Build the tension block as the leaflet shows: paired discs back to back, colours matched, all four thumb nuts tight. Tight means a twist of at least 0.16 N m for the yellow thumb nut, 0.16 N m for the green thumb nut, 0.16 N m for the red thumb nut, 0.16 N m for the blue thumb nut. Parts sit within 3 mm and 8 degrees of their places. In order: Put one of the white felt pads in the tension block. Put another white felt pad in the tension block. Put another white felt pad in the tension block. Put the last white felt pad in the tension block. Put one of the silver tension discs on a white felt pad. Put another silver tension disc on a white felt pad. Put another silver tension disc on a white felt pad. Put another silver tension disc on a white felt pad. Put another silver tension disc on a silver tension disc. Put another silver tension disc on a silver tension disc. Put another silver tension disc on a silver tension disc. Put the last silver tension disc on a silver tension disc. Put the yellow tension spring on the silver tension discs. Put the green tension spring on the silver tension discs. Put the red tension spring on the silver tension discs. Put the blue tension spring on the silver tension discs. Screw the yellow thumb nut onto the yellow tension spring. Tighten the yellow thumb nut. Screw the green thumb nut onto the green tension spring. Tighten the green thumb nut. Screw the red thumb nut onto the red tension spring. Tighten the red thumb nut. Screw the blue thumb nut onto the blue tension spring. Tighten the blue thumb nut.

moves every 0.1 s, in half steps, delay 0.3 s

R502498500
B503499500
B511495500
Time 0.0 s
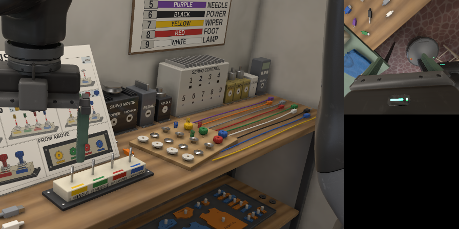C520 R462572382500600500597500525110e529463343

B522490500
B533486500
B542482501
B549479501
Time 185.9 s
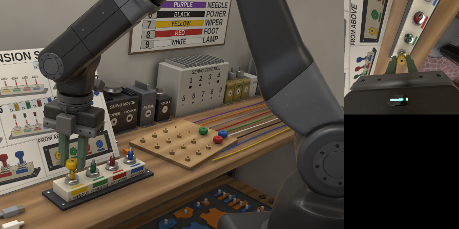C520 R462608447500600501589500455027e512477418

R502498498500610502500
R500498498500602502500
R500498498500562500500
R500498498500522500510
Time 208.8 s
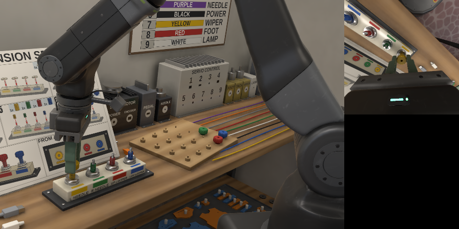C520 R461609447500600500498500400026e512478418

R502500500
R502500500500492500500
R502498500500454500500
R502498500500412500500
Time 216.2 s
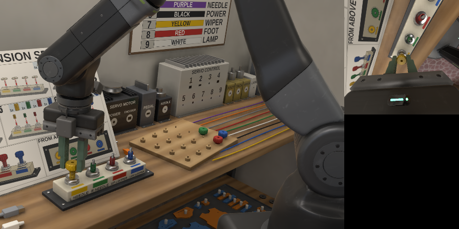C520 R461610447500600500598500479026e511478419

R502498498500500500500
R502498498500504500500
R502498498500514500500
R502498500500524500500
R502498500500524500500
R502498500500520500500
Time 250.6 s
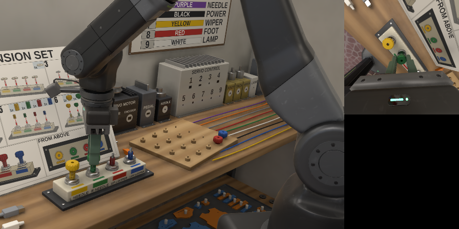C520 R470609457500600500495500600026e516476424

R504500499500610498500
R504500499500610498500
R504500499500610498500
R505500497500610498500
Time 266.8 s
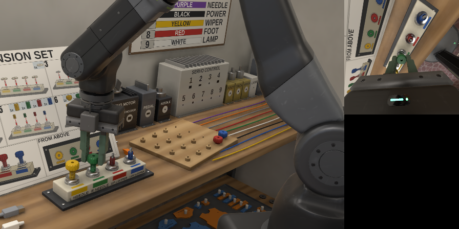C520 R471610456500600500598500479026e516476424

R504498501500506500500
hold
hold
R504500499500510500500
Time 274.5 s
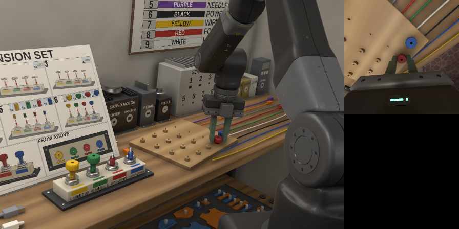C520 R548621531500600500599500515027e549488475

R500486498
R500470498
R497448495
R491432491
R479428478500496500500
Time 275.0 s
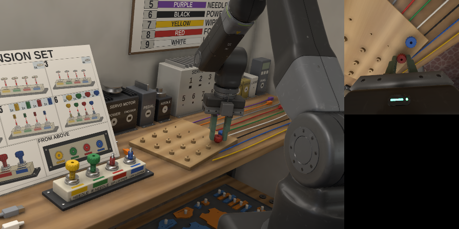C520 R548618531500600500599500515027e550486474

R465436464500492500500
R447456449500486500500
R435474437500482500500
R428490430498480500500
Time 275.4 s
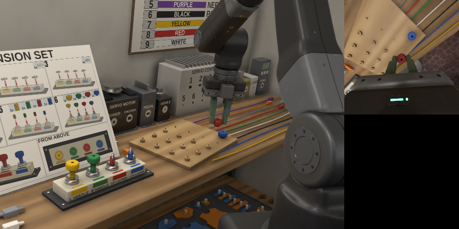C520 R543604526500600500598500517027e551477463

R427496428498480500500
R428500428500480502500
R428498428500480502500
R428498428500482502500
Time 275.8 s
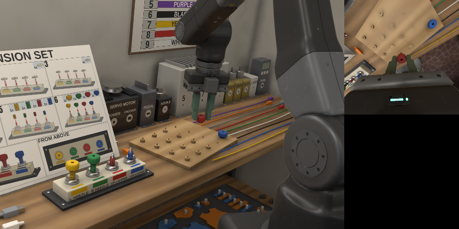C520 R526600510501600500594499533027e545473452

R427500428500482500500
R426498429500480500500
R428498428500480502500
R428498428498480502500
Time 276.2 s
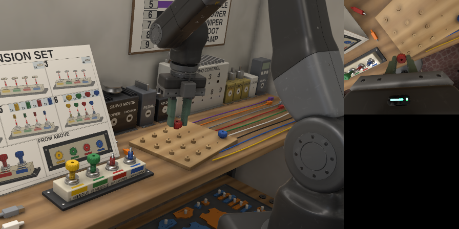C520 R511600496501600500589499545027e538471443

R428500430498480502500
R428502432500480502500
R432502432500482500500
R442508442500482500500
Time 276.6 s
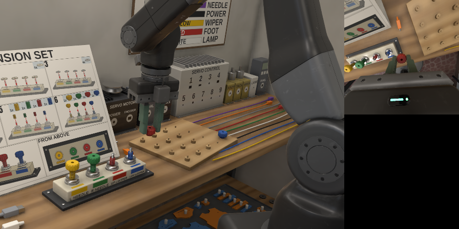C520 R493601479500600500580500560027e532470434

R455516454498480502500
R474520474498484502500
R490518488500490502500
R499510496
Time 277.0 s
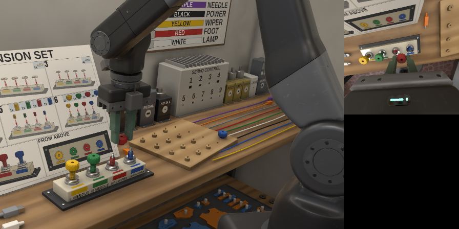C520 R481603467500600500570500571027e525472428

R502502498500498500500
hold
hold
hold
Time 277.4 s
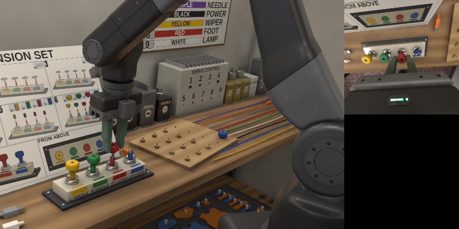C520 R480605466500600500568500573027e522473428

hold
hold
hold
R504500501
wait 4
R502498498
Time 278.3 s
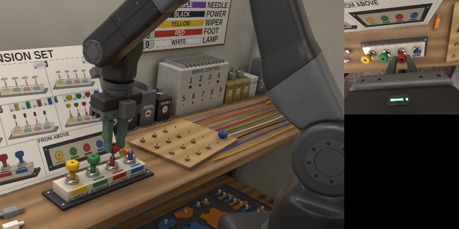C520 R480605466500600500568500573027e522473429

R502500498
R502506498
R502510498
R502510500
hold
R502500498
hold
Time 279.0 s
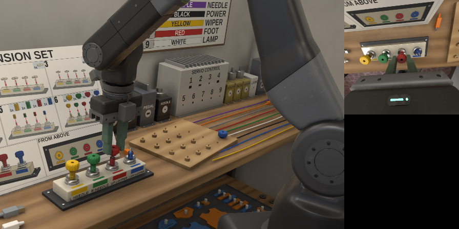C520 R480607466500600500568500573027e521474429

hold
R502500498500542500500
R502500498500584500500
R502500498500596500500
R502500500500598500500
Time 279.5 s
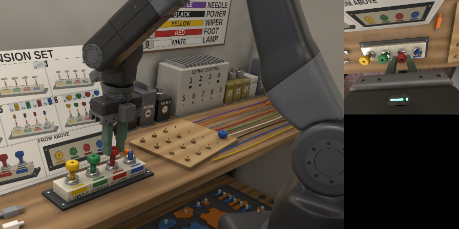C520 R480608466500600500577500564027e521474429

R502500500500598500500
R502500500500598500500
R504500499500598500500
R504500499500598498500
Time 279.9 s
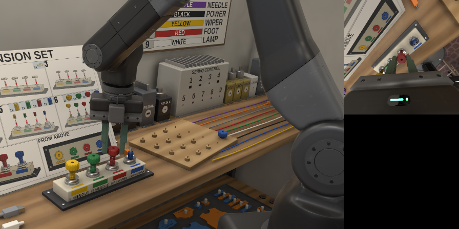C520 R480608466500600500600500495027e521474429

R504500499500598498500
R504500499500598500500
R504500499500598500500
R504500499500598498500
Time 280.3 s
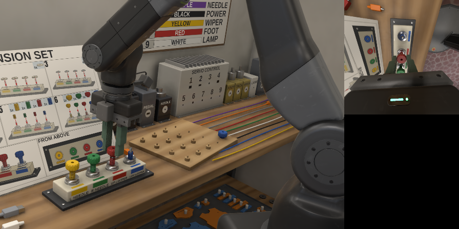C520 R480608466500600500569500428027e521474429

R504500499500598498500
R504500499500592500500
R505500497500556500500
R505500497500518500510
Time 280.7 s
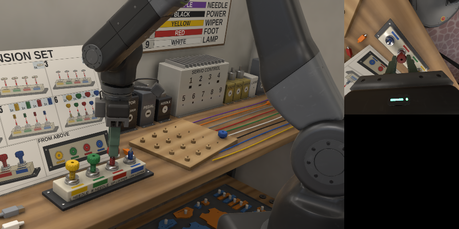C520 R480608467500600500502500400027e521474429

hold
hold
hold
R502500500500492500500
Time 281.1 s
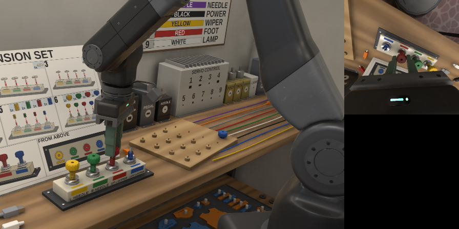C520 R480608466500600500477500403034e521474429

R502500500500454500500
R502498500500412500500
R502498498500394500500
R502498498500392500500
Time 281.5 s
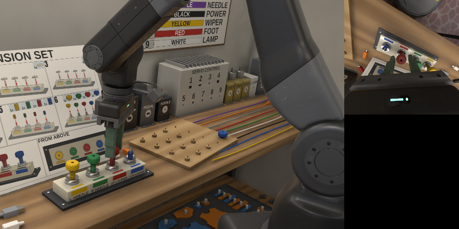C520 R480608466500600500492500400037e521475429

R502498500500390500500
R502498500500390500500
R502500500500390500500
R502500498500390500500
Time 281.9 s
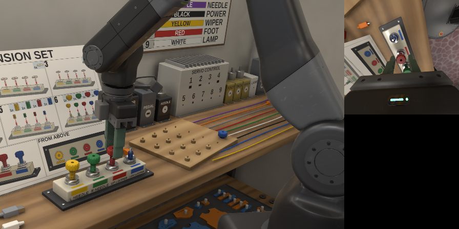C520 R480608466500600500575500434037e521474429

R502498498500392500500
R500498498500392500500
R502498500500390500500
R502500500500390500500
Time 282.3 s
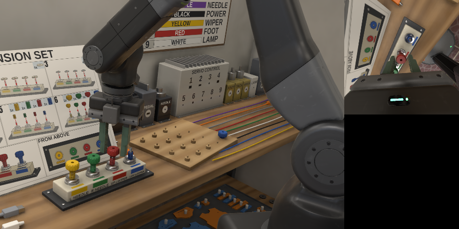C520 R480608466500600500599500511037e521474429

R502498500500390500500
R502498498500390500500
R502498498500392500500
R502500500500392500500
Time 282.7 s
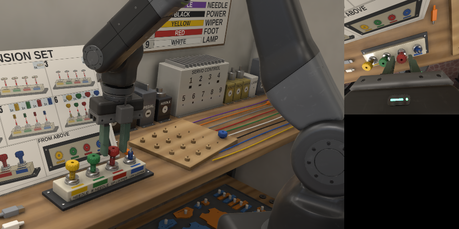C520 R480608466500600500558500581037e521474429

R502500500500390500500
R502498500500390500500
R502498498500390500500
R502498498500390500500
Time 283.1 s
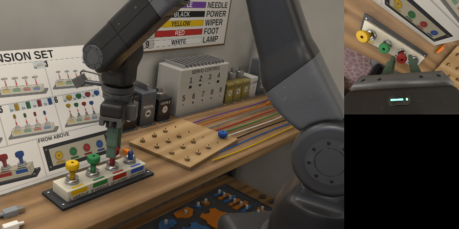C520 R480608466500600500489500599037e521475429

R502500498500390500500
R502500500500392500500
R502498500500392500500
R502498500500390500500
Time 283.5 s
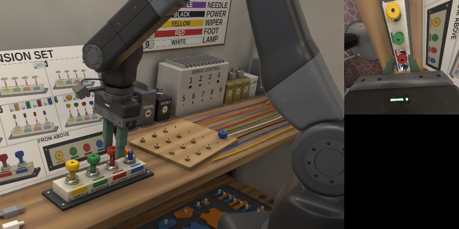C520 R480608466500600500418500558037e521475429

R500498500500390502500
R500498498500390502500
R502498498500390500500
R502500498500398500500
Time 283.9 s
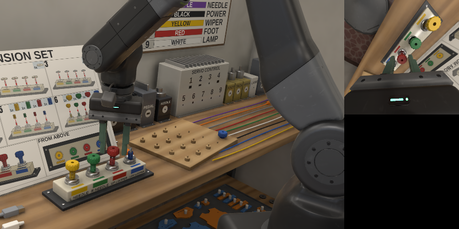C520 R480608466500600500402500478037e520475429

R502500500500438500500
R502498500500480500500
hold
R502498500500500502477
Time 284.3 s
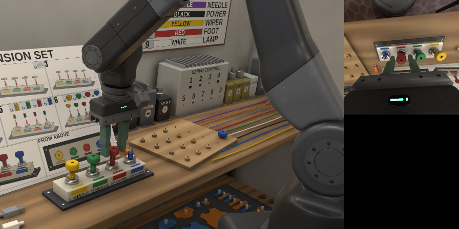C520 R480608466500600500438500421037e520475429

hold
hold
hold
hold
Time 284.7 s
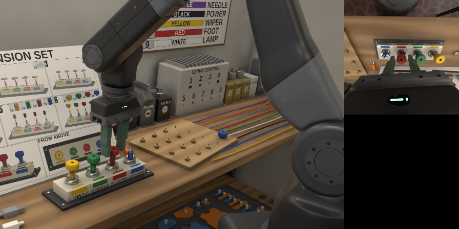C520 R480608466500600500439500420037e521474429

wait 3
R502500498500544500500
R502500498500588500500
R502500498500600500500
R502500498500600500500
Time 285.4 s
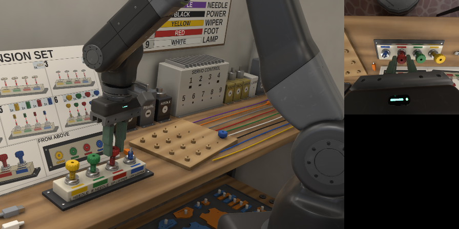C520 R480608466500600500436500423026e521474429

R502500498500602500500
R502500498500604500500
R502500498500602500500
R504500499500602500500
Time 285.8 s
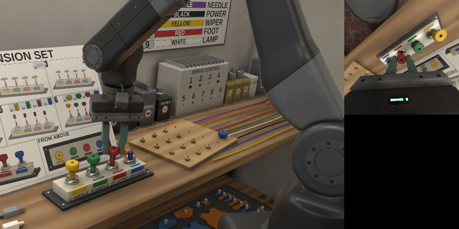C520 R480608466500600500401500489026e521474429

R504500499498602500500
R504500499498602498500
R504500499498602498500
R504500499498602500500
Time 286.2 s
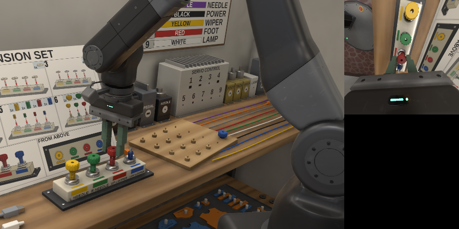C520 R480608466499600500428499570026e521474429

R504500499498602500500
R504500499498604500500
R505500497498604500500
R505500497498602500500
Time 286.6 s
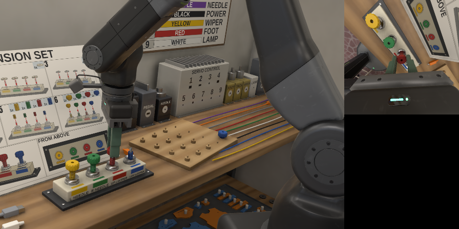C520 R480608467500600501488499599026e521474429

R505500497498602500500
R505500497498602500500
R505500497498602500500
R505500497500602500500
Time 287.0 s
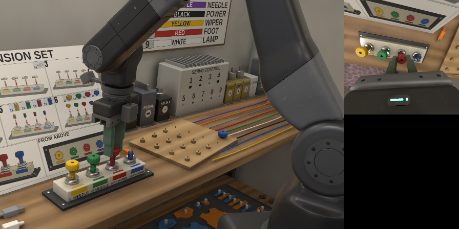C520 R480608467500600501570500572026e521475429

R503500496500602500500
R503500496498602500500
R503500496500602500500
R503500496500602500500
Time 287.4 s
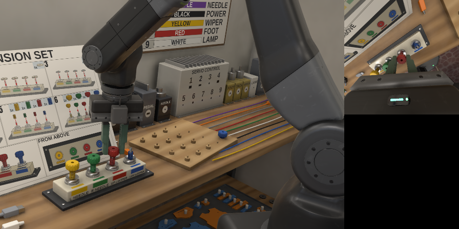C520 R480608467500600501599500512026e520475429

R503500496500602502500
R503500496500604502500
R503500496500604500500
R502500498500602500500
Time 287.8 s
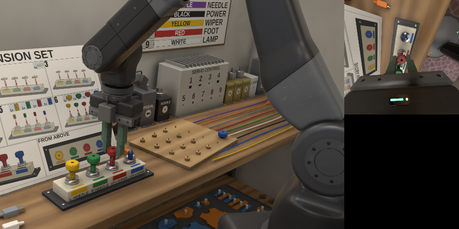C520 R480608467500600500579500439026e520475429

R502500498500602500500
R502500498500594500500
R502500498500558500500
R502500498500520500511
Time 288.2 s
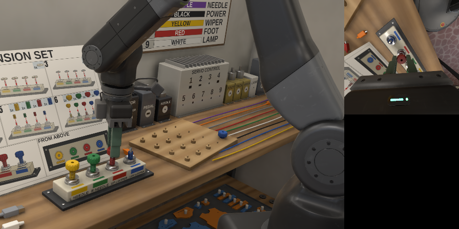C520 R480608467500600500503500400026e520475429

R502500498500504500500
hold
hold
hold
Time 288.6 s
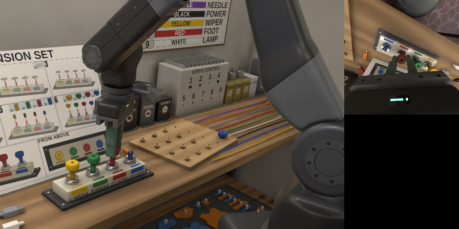C520 R480608467500600500477500403026e520475429

hold
R502498498500492500500
R502498498500454500500
R502498500500412502500
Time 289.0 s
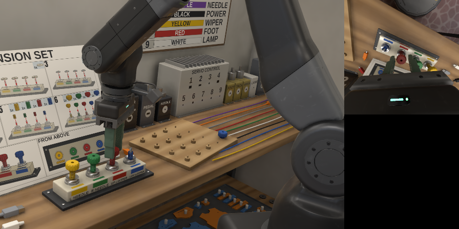C520 R480608466500600500476500403037e520475429

R502500500500394502500
R502500500500390500500
R502498498500390500500
R502498498500392500500
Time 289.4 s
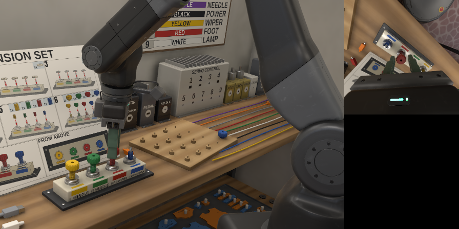C520 R480608466500600500531500405037e520475429

R502498500500390500500
R502500500500390500500
R502500500500392500500
R502498498500390500500
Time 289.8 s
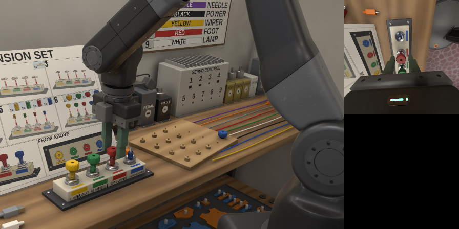C520 R480608466500600500587500450037e520475429

R502498498500390500500
R502498500498390500500
R502498500498390500500
R502500500500392500500
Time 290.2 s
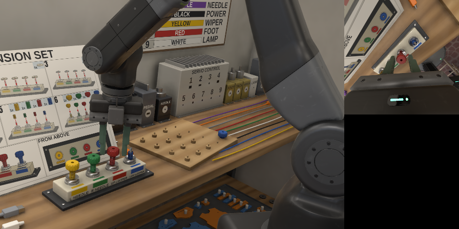C520 R480608466500600500595500532037e520475429

R502500498500392502500
R502498498500390500500
R502498500500390500500
R500498498500390500500
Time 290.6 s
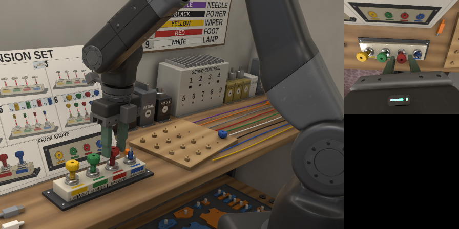C520 R480608466500600500540500591037e520475430

R502498498500390500500
R502498500500392500500
R502500500500392502500
R502500500500390502500
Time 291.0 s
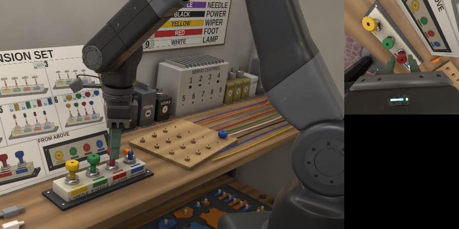C520 R480608466500600500459500591037e520475429

R502498498500390500500
R502498498500390500500
R502498500500390500500
R502498500500392500500
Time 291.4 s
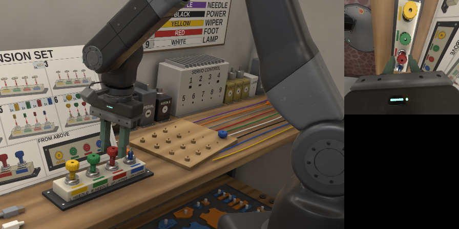C520 R480608466500600500405500530037e520475429

R502500498500392500500
R502500498500398502500
R502498500500436502500
R502498500500478500500
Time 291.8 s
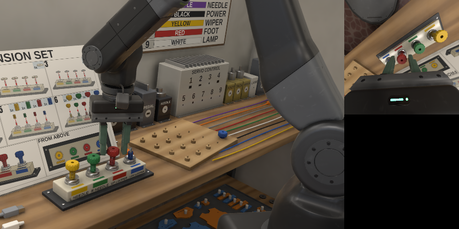C520 R480608466501600500419501441037e520475429

hold
R502498498500500500476
hold
hold
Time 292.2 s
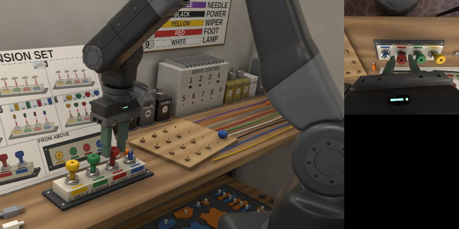C520 R480608466500600500439500420037e520475429

hold
hold
R500500500
hold
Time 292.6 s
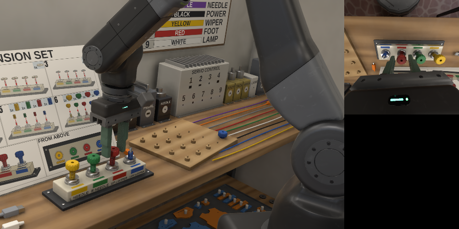C520 R480608466500600500439500420027e520475429

hold
R500500500500548500500
R500500500500594500500
R502500500500608500500
R502500500502610500500
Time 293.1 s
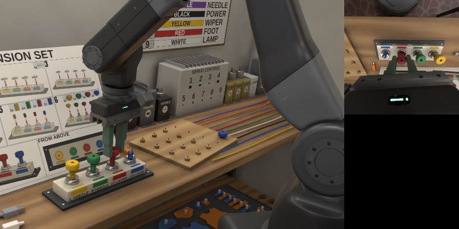C520 R480608466500600500422500438027e520475429

R502500500502610500500
R502500500500610500500
R504500501500610500500
R504500501500610500500
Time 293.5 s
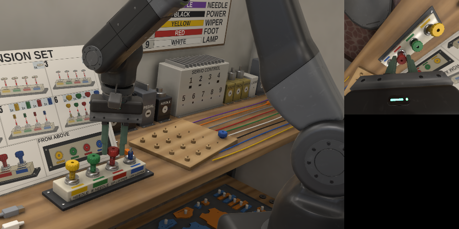C520 R480608466500600500401500516027e520475429

R504500501500610500500
R504500501500610498500
R506500499500610498500
R506500499500608500500
